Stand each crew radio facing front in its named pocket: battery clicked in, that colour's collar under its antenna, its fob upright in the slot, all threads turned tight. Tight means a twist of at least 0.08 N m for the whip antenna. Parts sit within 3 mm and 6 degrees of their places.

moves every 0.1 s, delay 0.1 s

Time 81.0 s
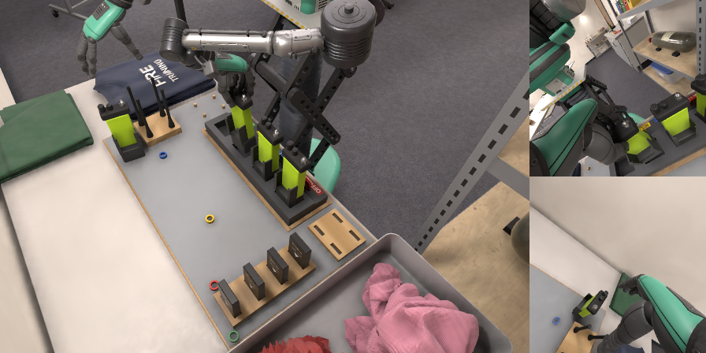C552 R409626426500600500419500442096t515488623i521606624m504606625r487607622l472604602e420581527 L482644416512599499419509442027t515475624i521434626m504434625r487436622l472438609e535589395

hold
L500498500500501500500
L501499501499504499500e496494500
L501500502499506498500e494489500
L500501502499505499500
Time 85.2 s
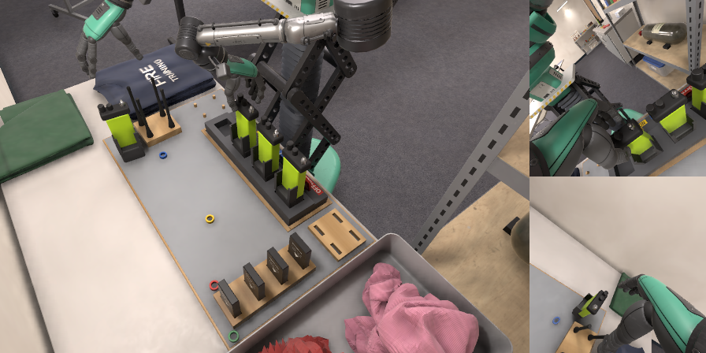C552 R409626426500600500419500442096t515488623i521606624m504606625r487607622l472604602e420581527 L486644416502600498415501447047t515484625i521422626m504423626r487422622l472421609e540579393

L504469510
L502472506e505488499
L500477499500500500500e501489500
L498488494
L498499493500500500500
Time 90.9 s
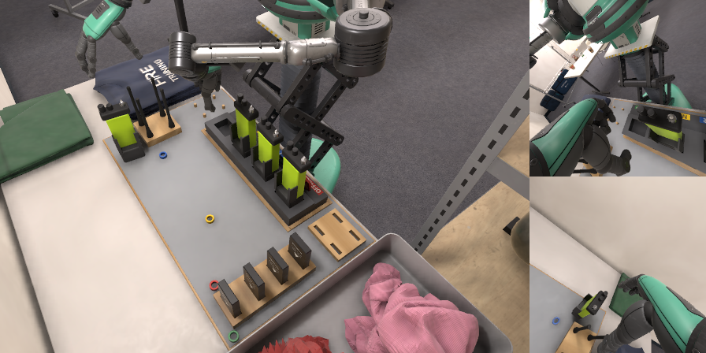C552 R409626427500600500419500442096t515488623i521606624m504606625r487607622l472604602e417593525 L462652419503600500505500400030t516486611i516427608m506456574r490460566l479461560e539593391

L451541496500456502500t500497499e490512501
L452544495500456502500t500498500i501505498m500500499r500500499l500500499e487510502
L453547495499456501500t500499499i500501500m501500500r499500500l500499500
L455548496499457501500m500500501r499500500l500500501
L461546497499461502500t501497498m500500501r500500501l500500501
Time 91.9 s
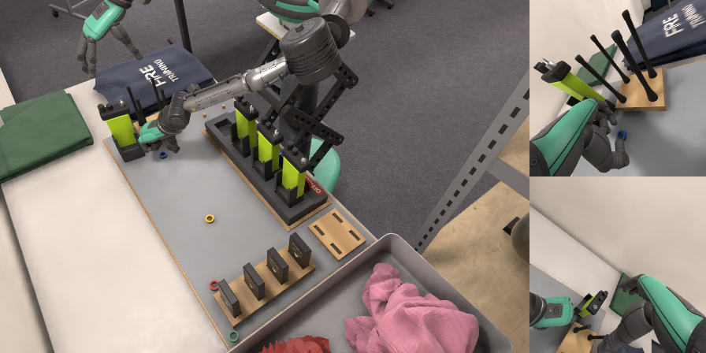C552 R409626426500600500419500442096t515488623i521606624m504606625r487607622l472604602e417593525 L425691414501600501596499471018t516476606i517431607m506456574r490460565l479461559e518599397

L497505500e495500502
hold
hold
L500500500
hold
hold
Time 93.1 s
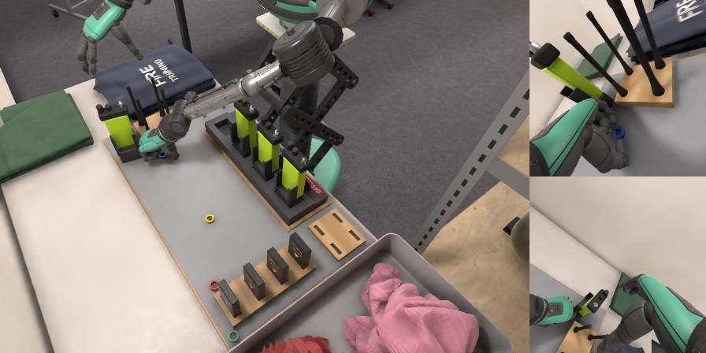C552 R409626426500600500419500442096t515488623i521606624m504606625r487607622l472604602e417593525 L424697412501600500597499475014t517474606i517433607m506456574r490460566l479461560e516602397

L500504500i500504501
L501504500500500500500t500498501i500504501
Lt500497501i500504501
Lt500496500i500505500
Lt500495500
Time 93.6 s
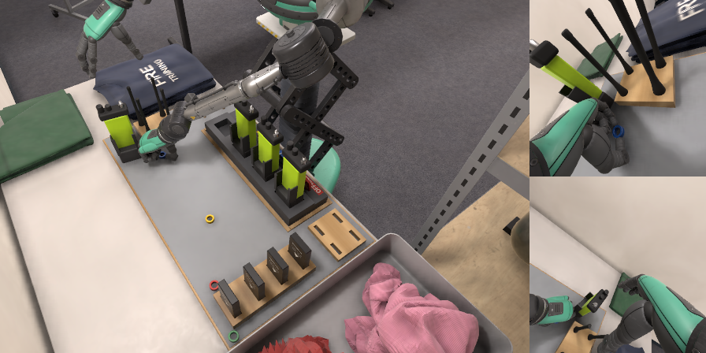C552 R409626427500600499419500442096t515488623i521606624m504606625r487607622l472604602e417593525 L424697412500600500597500476011t517472607i518438608m506456574r490460566l479461560e516602397

Lt500498500i500501500
L501503500t500498499i500502499r500500499
L501497500t501496498i501504498m500500497r500500497l500500498
L503489500t501495498i501506498
L512478498500498500500m500500497r500500497l501500497e516484492
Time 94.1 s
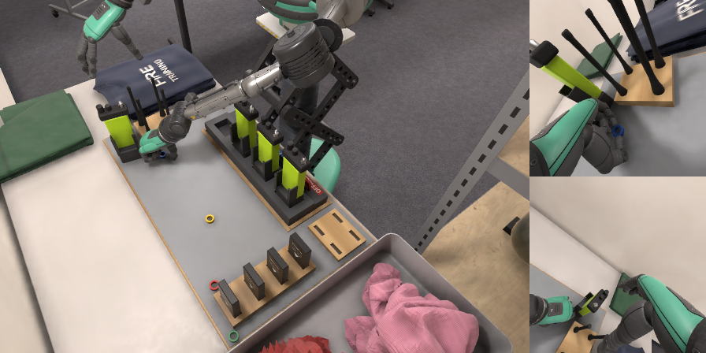C552 R409626426500600500419500442096t515488623i521606624m504606625r487607622l472604602e417593525 L424695412501600500597500476008t518470606i518438607m506456572r490460564l479461558e517601397

L524470495500496500500t500495498i501507497m500500497r500500497e532483486
L537462491500496500500i501507497m500500497l501499498e547482483
L546457488500497500500m500500497r500500497l500500498e556479485
L548452488m500500497l500500498e563481489
L548451489m500500497r500499497l500500498e563486495
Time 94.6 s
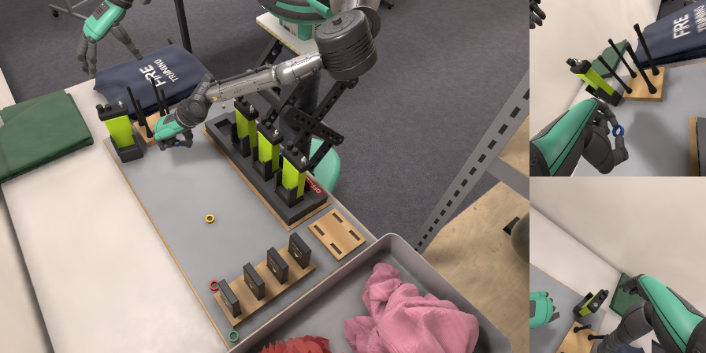C552 R409626426500600499419500442096t515488623i521606624m504606625r487607622l472604602e417593525 L443676408499600500598501481007t518469606i518438608m507456567r490460560l479460554e541591390

L547451490500500499500
R500498500 L545446489m500500497r500499498l500499498
L546450488500499499500
L548452486500498499500
L553462483500498498500m500499499r500499499l500499499
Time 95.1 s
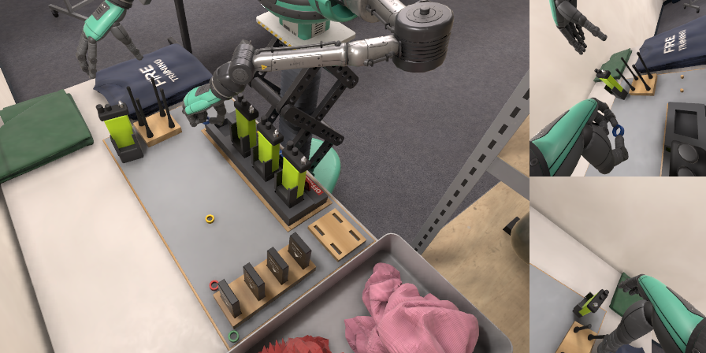C552 R409626426500600500419500442096t515488623i521606624m504606625r487607622l472604602e417593525 L466650403499600499599501484007t518469606i518438608m507456563r490459557l478459552e574591395

L558472480500497498500
L560485477500496499500e554533533
L559495477500496499500r499499499e547536536
L551503481501497499500
L540505485501497499500
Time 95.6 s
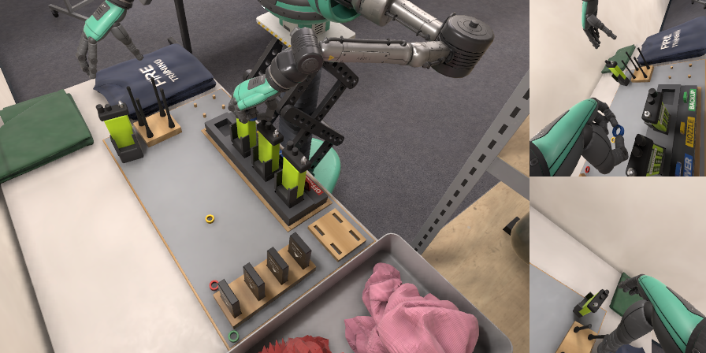C552 R409626426500600500419500442096t515488623i521606624m504606625r487607622l472604602e417593525 L495643393499600499600501490008t518469606i518438608m507455563r490458556l478459551e599607412

L527506490
L516505494500499498500
L507503497
hold
hold
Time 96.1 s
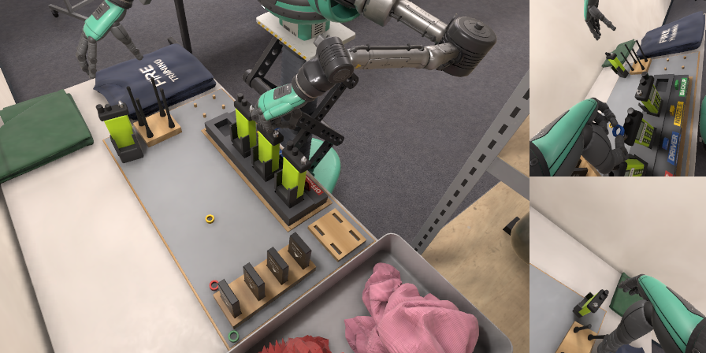C552 R409626426500600500419500442096t515488623i521606624m504606625r487607622l472604602e417593525 L503645390501600500600499492008t518469606i518438608m507455563r489458556l478458551e603610417

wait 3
L500500500
hold
hold
L501501499501499502500
L501503498502499503500
L501506498502500503500
L501508498501500502500
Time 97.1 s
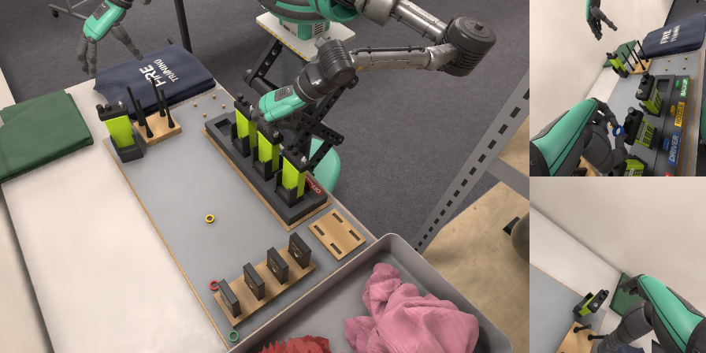C552 R409626426500600500419500442096t515488623i521606624m504606625r487607622l472604602e417593525 L503646390498600502600502493008t518469606i518438608m507455563r489458556l478458551e604611418

L501509499
L500509500500500501500
L500507500
L500505500
L500503500
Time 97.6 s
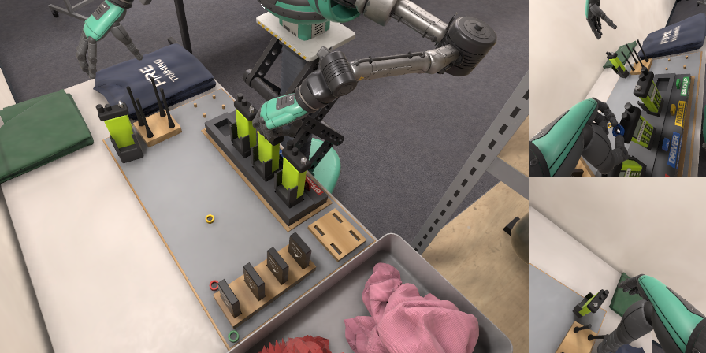C552 R409626426500600500419500442096t515488623i521606624m504606625r487607622l472604602e417593525 L503651389496600502600504493008t518469606i518438608m507455563r489458556l478458551e605611419

hold
hold
hold
Lt500498499i501504498
L500499500t501500500i500501500
Lt500501500i500499500
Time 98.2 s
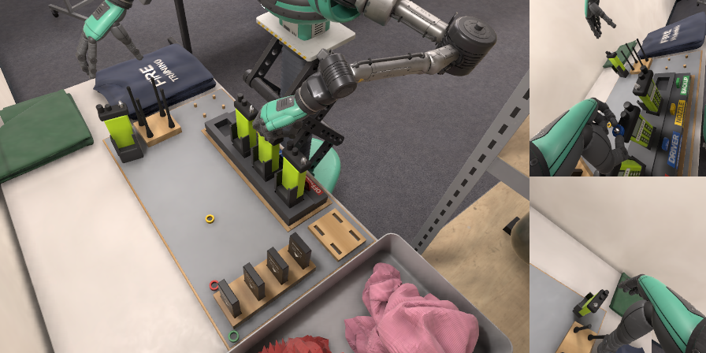C552 R409626426500600500419500442096t515488623i521606624m504606625r487607622l472604602e417593525 L503651389496600502600504493008t518469606i518438608m507455563r489458556l478458551e605611419

Lt500502500i500499500
Lt499503500i500498499
L500498500t499503500i499497499
L501491500t499506500i499494500m500501504r500500503l500501501e500505501
L501485500500498501500t500502500i500497500m500501506r500501504l501502505e499504501
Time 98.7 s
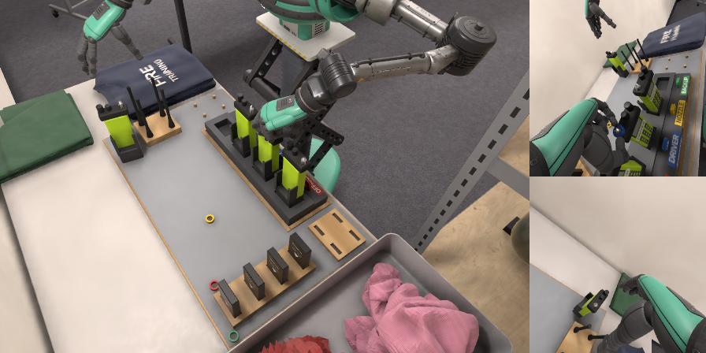C552 R409626426500600500419500442096t515488623i521606624m504606625r487607622l472604602e417593525 L503651389496600502600504493014t518473607i517434607m507455563r489458556l478459551e605612419

L500483498500489500500t499506500i499493500m500500506r501503504l500501504e502502503
L500485494500478499500t498509501i498490501m500500506r500501505e505499505
L500487485500467499500t497514509i498485509m500500505r500501505l500500502e504498504
L501490476500460499500t498514514i499488514m500500504e501497500
L501491467500457500500t499510512l501500502e495494493
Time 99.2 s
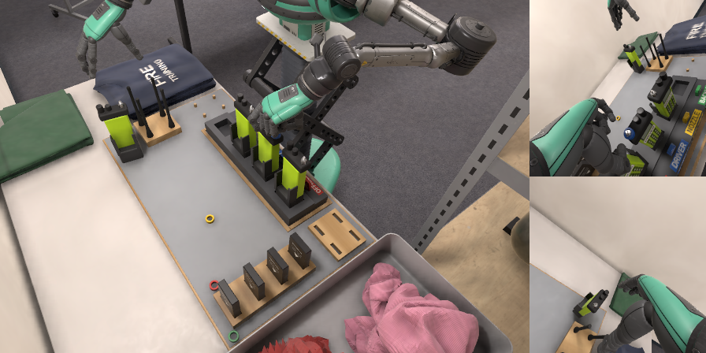C552 R409626426500600500419500442096t515488623i521606624m504606625r487607622l472604602e417593525 L504643385496600501596503528035t515487613i515418614m507456573r490460564l478460556e606611421

L502494460500456499500i500496505r500500501e491490486
L504499453500455499500t498501502r500500501l500500502e487488481
L506505448500455499500t499500500e482484477
L509513445500455499500t501500499e479485476
L511520444501455499500l501501501
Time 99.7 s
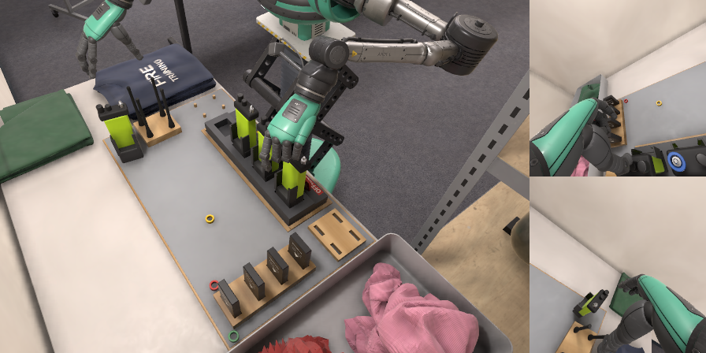C552 R409626426500600500419500442096t515488623i521606624m504606625r487607622l472604602e417593525 L506643362498600499548502588045t514494622i515412622m507456574r490460566l478460559e599605411

L514528447501454499500t501501500
L515535453501455499500
L515537462500459499500t499500500
L513537470500463499500t500500501
L510532480500469499500t499500500
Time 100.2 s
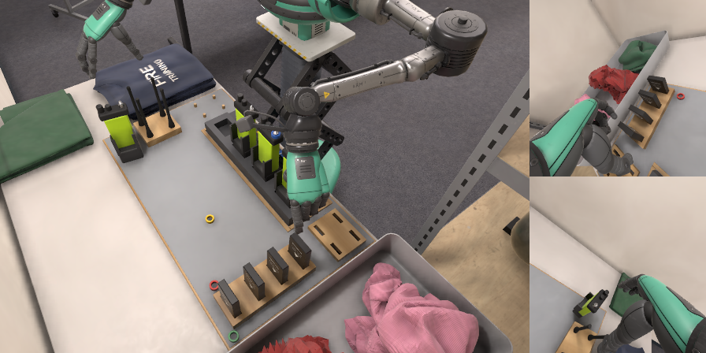C552 R409626426500600500419500442096t515488623i521606624m504606625r487607622l472604602e417593525 L514658338499600500473500596046t514495621i515412622m507456574r490460566l479461560e583597399

L507526488500475499500
L504517494500482500500
L502511498500489500500
L500505500500495500500
L500501501
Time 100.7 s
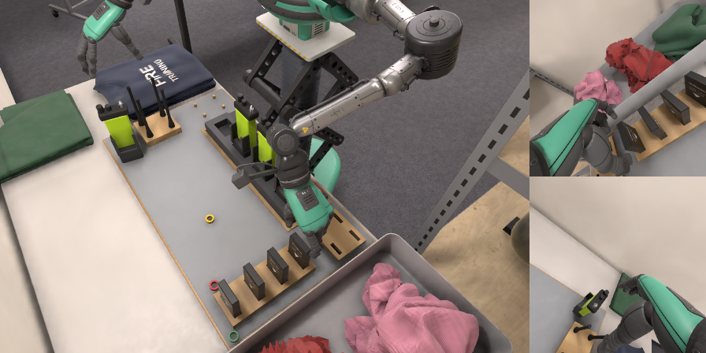C552 R409626426500600500419500442096t515488623i521606624m504606625r487607622l472604602e417593525 L517669333499600500442500581046t514495621i515412622m507456574r490460566l479461560e574595395

Lt501500500
Lt500500501
Lt500500501
Lt501500500
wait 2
L501503499501500500500t499500500
L503507499t500499498i500503496
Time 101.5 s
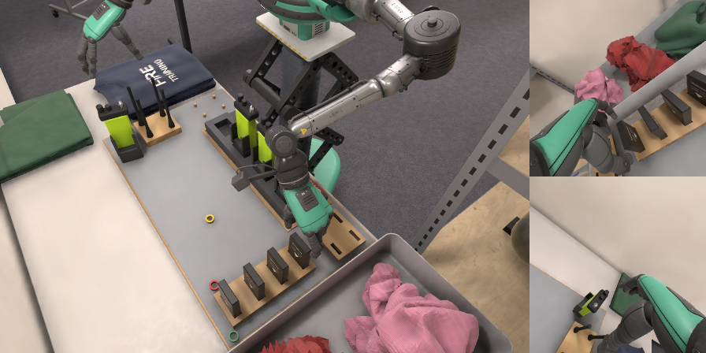C552 R409626426500600500419500442096t515488623i521606624m504606625r487607622l472604602e417593525 L517669333499600500442500581046t515494622i515412622m507456574r490460566l479461560e574595395

L503513499501500499500t500496493i500505492
L503516499t500495491i500505492
L501514500t500495492i500504492
L500509500t501495493i501504493
L500505500t501495494i501504495
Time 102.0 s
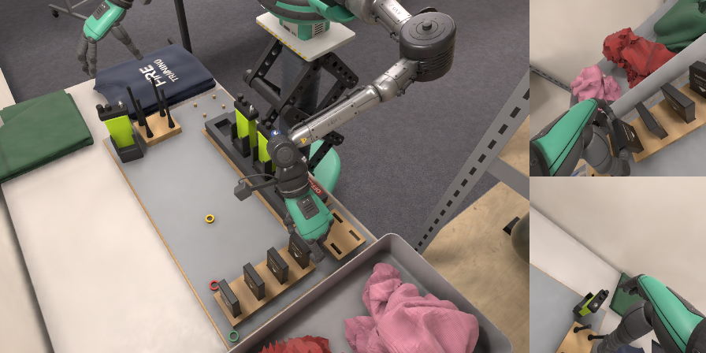C552 R409626426500600500419500442096t515488623i521606624m504606625r487607622l472604602e417593525 L518675333500600501442499581036t515488612i515420611m507456574r490460566l479461560e572596394

Lt500500501i501505498
Lt500491501i501510499m500500499r500499499l500500499
Lt501479497i503519495m500500497r500500497l500500497
Lt503468491i504525490l501500497
Lm500500497r500500497
